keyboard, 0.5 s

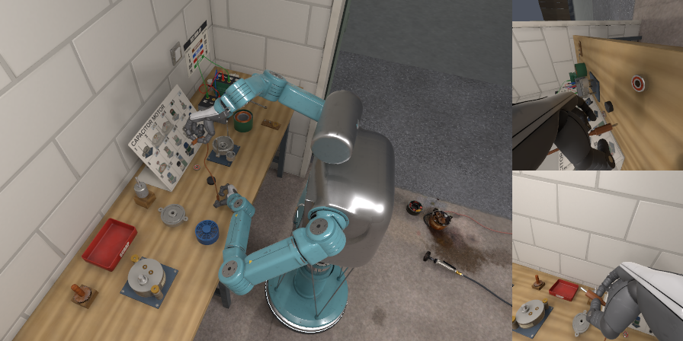R -176 830 756, -22 87 -44, -89 0 45, 0, tips 19 37 105, 18 59 107, 6 46 62. L -145 1232 815, -78 59 20, -26 -3 -96, 24, tips 16 -20 107, 16 -74 108, 6 -44 75. Base. Camera 1323, 1 79 61, 100 -2 0

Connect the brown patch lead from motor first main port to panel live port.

L> a6 f4 w2 x8 thumb 1 -4 0 index 1 4 0
